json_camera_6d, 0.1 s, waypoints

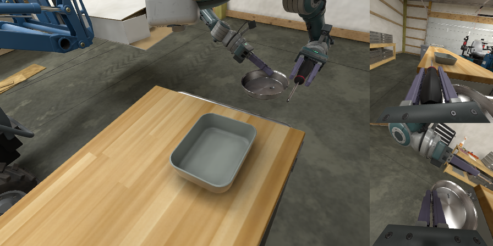R 299 -181 777, 74 67 -11, -46 38 -80, 5. L 329 -127 626, -56 63 -54, -82 -49 29, 34. Camera 1395, -14 -71 -69
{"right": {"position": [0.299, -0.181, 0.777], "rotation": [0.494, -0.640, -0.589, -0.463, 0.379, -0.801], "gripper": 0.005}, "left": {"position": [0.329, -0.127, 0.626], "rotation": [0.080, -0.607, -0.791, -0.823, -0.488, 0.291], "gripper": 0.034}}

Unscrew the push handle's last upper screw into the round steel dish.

{"right": {"position": [0.303, -0.163, 0.794], "rotation": [0.494, -0.639, -0.590, -0.467, 0.378, -0.799], "gripper": 0.000}, "left": {"position": [0.333, -0.109, 0.644], "rotation": [0.081, -0.607, -0.791, -0.823, -0.488, 0.291], "gripper": 0.000}}
